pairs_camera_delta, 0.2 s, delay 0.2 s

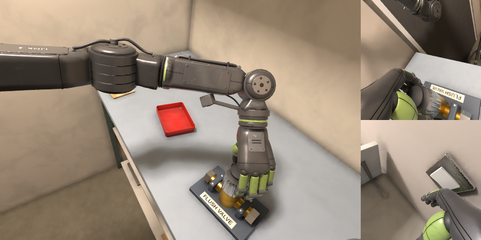R 275 51 186, 60 -46 65, 79 24 -56, 96, tips 15 -12 123, 21 106 124, 4 106 125, -13 107 122, -28 104 102. L 135 143 493, -6 74 67, -2 -67 74, 53, tips 14 -11 125, 21 -80 126, 4 -78 126, -13 -78 122, -28 -79 109. Camera 1359, 6 -74 -67

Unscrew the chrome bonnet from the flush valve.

R: position x=-1 y=-1 z=+1 rotation rx=+0.0 ry=+0.1 rz=-0.1 | L: position x=+0 y=-2 z=+0 rotation rx=+1.9 ry=-21.3 rz=-19.2 grip=-17 thumb thumb_x=+4 thumb_y=-32 thumb_z=-7 index index_x=-1 index_y=+15 index_z=-3 middle middle_x=+0 middle_y=+5 middle_z=-2 ring ring_x=+0 ring_y=+1 ring_z=-1 little little_x=+0 little_y=+0 little_z=+0
